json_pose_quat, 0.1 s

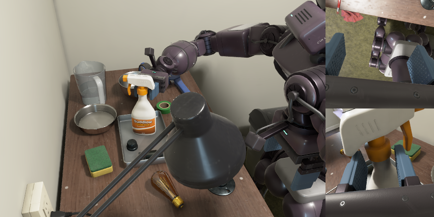R 719 -184 161, 53 85 0, 85 -53 0, 42. L 502 265 248, 0 0 -100, 0 -100 0, 94. Camera 827 612 681, -17 -79 -59, -98 21 0
{"right": {"position": [0.719, -0.184, 0.161], "rotation": [0.343, -0.618, -0.340, -0.620], "gripper": 0.042}, "left": {"position": [0.502, 0.265, 0.248], "rotation": [0.001, 1.000, 0.000, 0.000], "gripper": 0.094}}

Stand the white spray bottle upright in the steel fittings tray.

{"right": {"position": [0.707, -0.204, 0.162], "rotation": [0.344, -0.618, -0.340, -0.620]}}
